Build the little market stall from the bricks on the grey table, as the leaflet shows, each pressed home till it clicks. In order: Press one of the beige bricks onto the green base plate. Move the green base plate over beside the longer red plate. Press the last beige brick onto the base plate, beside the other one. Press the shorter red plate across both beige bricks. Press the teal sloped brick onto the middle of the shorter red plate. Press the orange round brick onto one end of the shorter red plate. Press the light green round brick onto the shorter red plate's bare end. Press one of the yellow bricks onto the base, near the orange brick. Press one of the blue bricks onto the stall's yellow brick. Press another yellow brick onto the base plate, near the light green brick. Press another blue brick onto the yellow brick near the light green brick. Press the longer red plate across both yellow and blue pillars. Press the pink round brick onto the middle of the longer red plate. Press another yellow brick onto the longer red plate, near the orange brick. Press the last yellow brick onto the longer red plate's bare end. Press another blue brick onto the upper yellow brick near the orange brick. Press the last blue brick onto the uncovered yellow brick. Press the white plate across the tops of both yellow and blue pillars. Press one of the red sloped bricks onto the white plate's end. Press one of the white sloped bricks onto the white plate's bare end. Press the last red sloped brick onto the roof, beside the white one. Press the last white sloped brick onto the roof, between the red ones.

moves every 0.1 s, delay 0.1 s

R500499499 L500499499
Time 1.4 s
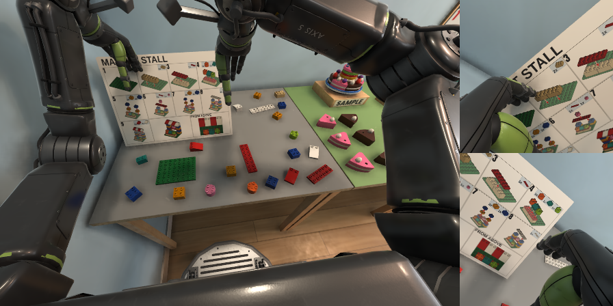C552 R499553347500600499488501599096t515488623i521606624m504606625r487607622l472604602e574527313 L429554364500600499512499401096t515512623i521394624m504394625r487393622l472396602e418566299 E493551

hold
Li501500500r500511501l500502501
R501499499 Li502500500m501500500r500542494l502524507
Li502500500m502500500r502564467l506554496
Lr503552448l507561468
Lr502524456l504538454
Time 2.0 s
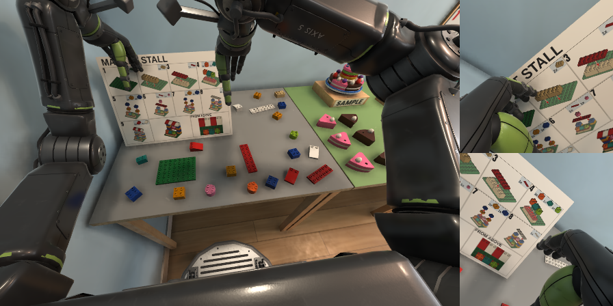C552 R499553347500600499488501599096t515488623i521606624m504606625r487607622l472604602e575527313 L429554364500600499512499401096t515512623i523395624m505394625r488449603l476436606e418566299 E493551

Ll502512463
Lr500500495l500500483
Lr500499495l501500494
Lr500499496 B495500500
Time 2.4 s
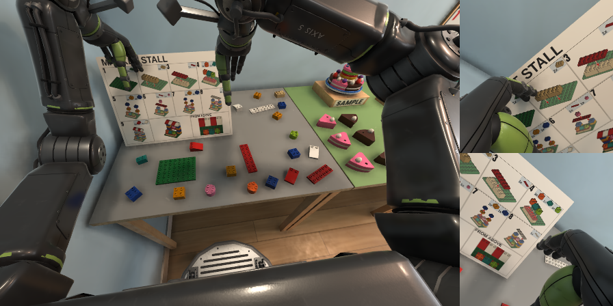C552 R499553347500600499488501599096t515488623i521606624m504606625r487607622l472604602e575527313 L429554364500600499512499401096t515512623i523394624m506394625r490460570l478461561e418566299 E493551

B483500500
Lr500500499 B470499500
B465499500
B472499499
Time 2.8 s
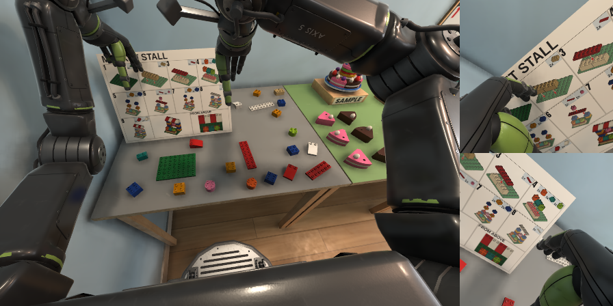C552 R499553346500600499488501599096t515488623i521606624m504606625r487607622l472604602e575527310 L429554363500600499512499401096t515512623i523394624m506394625r490460567l479461559e419566296 E493551

hold
B501494496
B507486490
B508476483
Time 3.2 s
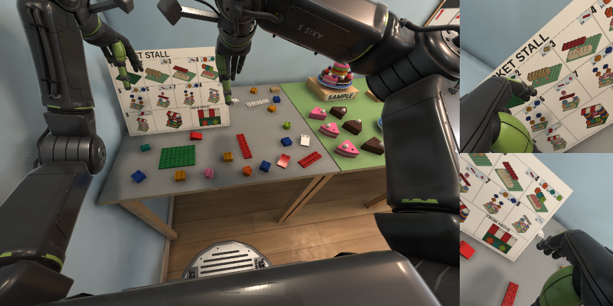C552 R499553348500600500488500599096t515488623i521606624m504606625r487607622l472604602e577528314 L429555365501600499512499401096t515512623i523394624m506394625r490460566l479461559e421566301 E493551

B509467476
B510458470
L503497498 B512451465
B513445461
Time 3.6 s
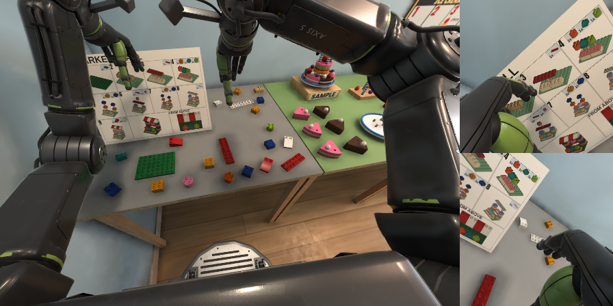C552 R500553347500600500488500599096t515488623i521606624m504606625r487607622l472604602e580528313 L430554364500600499512499401096t515512623i523394624m506394625r490460566l479461559e423566302 E493551

B514441458
B515437455
B516435453
B516434452
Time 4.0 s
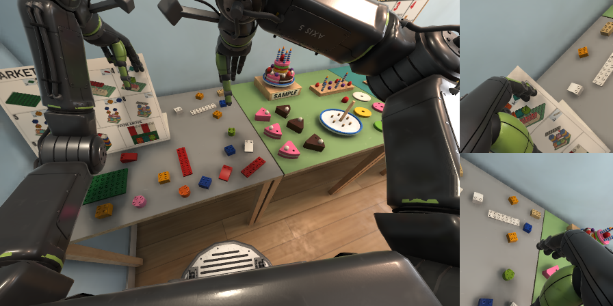C552 R499553347500600499488501599096t515488623i521606624m504606625r487607622l472604602e580527313 L429554364500600499512499401096t515512623i523394624m506394625r490460566l479461559e424566302 E493551

B515435453
B515436454
B515440457
B514445460
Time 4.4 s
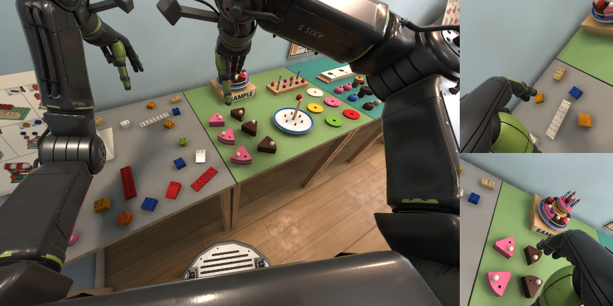C552 R499553347500600499488501599096t515488623i521606624m504606625r487607622l472604602e579527313 L429554364500600499512499401096t515512623i523394624m506394625r490460566l479461559e422566302 E493551

B512451464
B510458470
B509466476
B507474482
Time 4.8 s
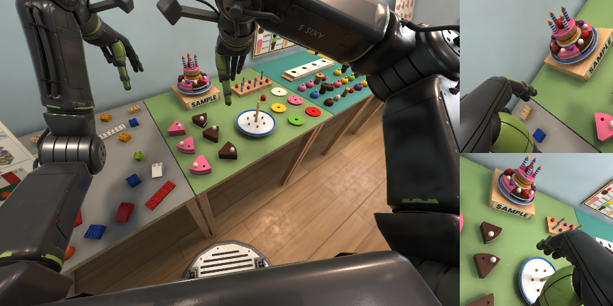C552 R499553347499600499488501599096t515488623i521606624m504606625r487607622l472604602e576527313 L429554364500600499512499401096t515512623i523394624m506394625r490460566l479461559e419566300 E493551

B504484488
B502494495
B506502499
B512507500
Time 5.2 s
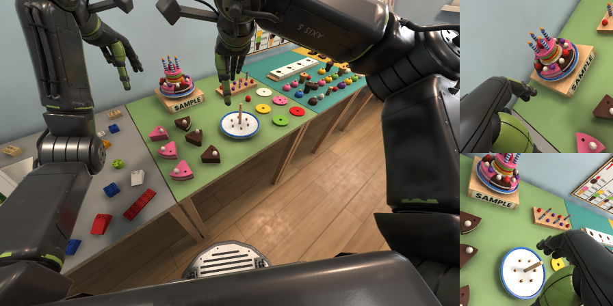C552 R498553347499600499488501599096t515488623i521606624m504606625r487607622l472604602e573527312 L429554364500600499512499401096t515512623i523394624m506394625r490460566l479461559e417566299 E493551

B514508500
hold
hold
hold
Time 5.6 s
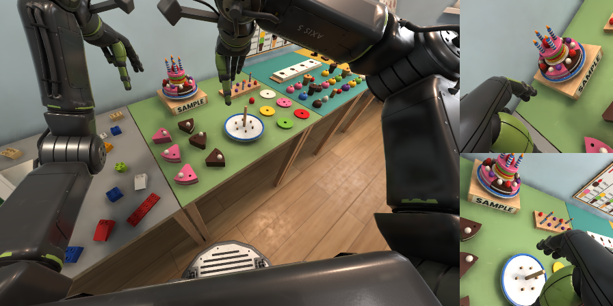C552 R499554347500600499488501599096t515488623i521606624m504606625r487607622l472604602e576527312 L429555364501600498512498401096t515512623i523394624m506394625r490460566l479461559e419566298 E493551

hold
hold
hold
hold
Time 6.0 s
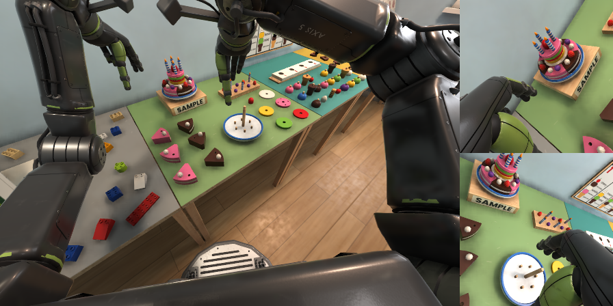C552 R499553347500600500488500599096t515488623i521606624m504606625r487607622l472604602e574527313 L429554365500600499512499401096t515512623i523394624m506394625r490460566l479461559e418566300 E493551

hold
hold
hold
E502500
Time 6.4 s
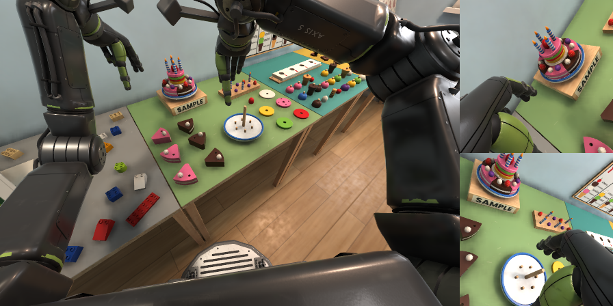C552 R499553347500600499488501599096t515488623i521606624m504606625r487607622l472604602e575527313 L429554364500600499512499401096t515512623i523394624m506394625r490460566l479461559e418566299 E493551

E517500
E545500
E579500
E609500
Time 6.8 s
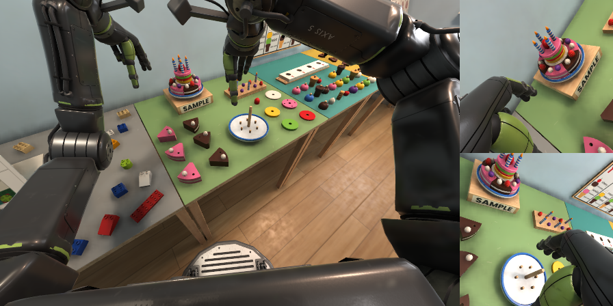C552 R512553347500600499499501600096t515488623i521606624m504606625r487607622l472604602e583527304 L444554371500600499502499400096t515512623i523394624m506394625r490460566l479461559e426566308 E499551

E630500
E637500
E629500
E606500
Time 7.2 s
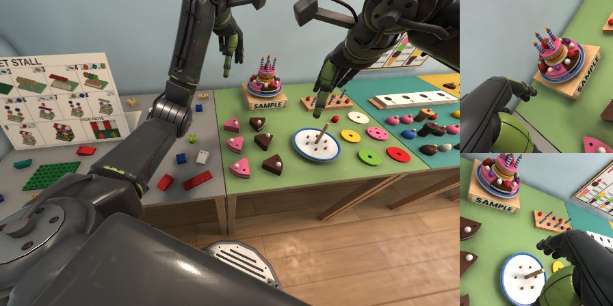C552 R564553329500600500545501589096t515488623i521606624m504606625r487607622l472604602e609527259 L515554382500600499456499410096t515512623i523394624m506394625r490460566l479461559e471566333 E526551

E573500
hold
hold
hold
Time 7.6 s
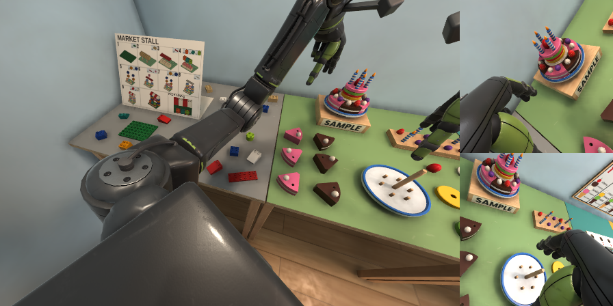C552 R597553298500600500575501566096t515488623i521606624m504606625r487607622l472604602e612527216 L572554365499600499425499434096t515512623i523394624m506394625r490460566l479461559e512566337 E548551

hold
hold
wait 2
R504503490500499500500 L497504510501497499500t500489501i501515501m500512500
R508508480500497500500 L495510523501493499500
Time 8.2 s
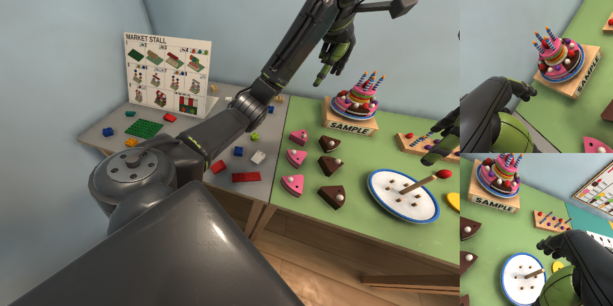C552 R598554296500600500576500565096t515488623i521606624m504606625r487607622l472604602e613528213 L574554365500600499425499434096t515512623i523395624m506394625r490460566l479461559e513566337 E549551

R513512470500496500500 L493516534502490499500t500487501i500513500m500512500
R517515463500496500500 L492519542503488498500t500488500i500511500m500512500
R519517459500495500500 L490523546503487497500t500487500i500512500m500512500
R518519459500494500500 L490525546503486497500t500488500i500512500m500512500
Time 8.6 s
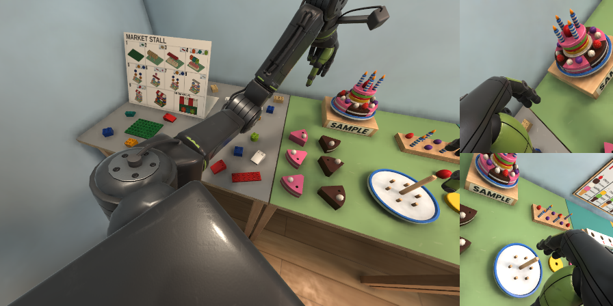C552 R605560283500600500572500570096t515488623i521606624m504606625r487607622l472604602e618535196 L571562381502600502436503423067t515495624i524414626m506411625r490460566l479461559e507570340 E549551

R518521459500494500500 L490526546503486498500t500489500i500505500m500511500
R518523460500495500500 L491528545504487498500t500497500i500504500m500505500
R518524461500495500500 L491529544504487498500t500497500m500505500
R517526462500495500500 L492531543504487498500t500497500
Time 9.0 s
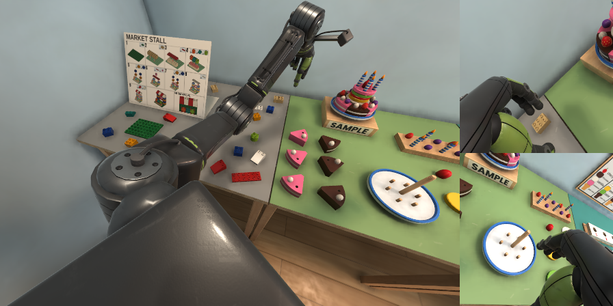C552 R613570265500600500566500575096t515488623i521606624m504606625r487607622l472604602e618544173 L567575402504600507453508412047t515485624i524423625m506423625r490460566l479461559e503573341 E549551

R517528463500495500500 L492533542504487498500t500492499i499504499m500505499r500500499
R516529463500495500500 L492535541504486499500t500498500i500501500m501500500
R516528465500496500500 L493533537504487499500
R515527467500496501500 L494529532504489498500
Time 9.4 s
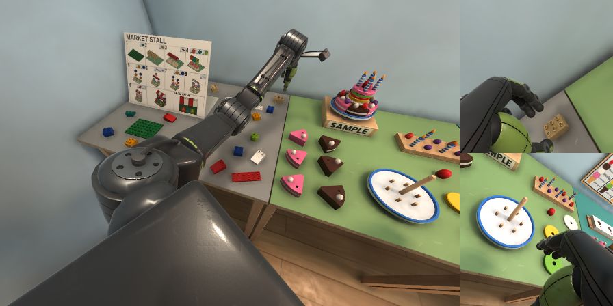C552 R621582249500600500560499580096t515488623i521606624m504606625r487607622l472604602e610551152 L563590420503599512472513405039t515480624i523426625m506426625r490460566l479461559e504572341 E549551

R512522473500496500500 L495524524503493499500t500501500
R509516479 L497517516
R504509489500499500500 L499509508
hold
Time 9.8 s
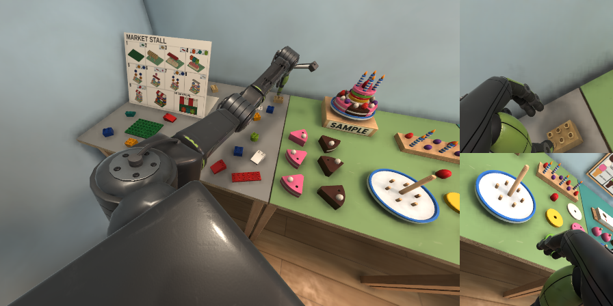C552 R626592238500600500556499583096t515488623i521606624m504606625r487607622l472604602e604553142 L561600430503599515480516403041t515482624i524425625m507425625r490460566l479461559e506568341 E549551

R499499500
hold
L499499499
hold
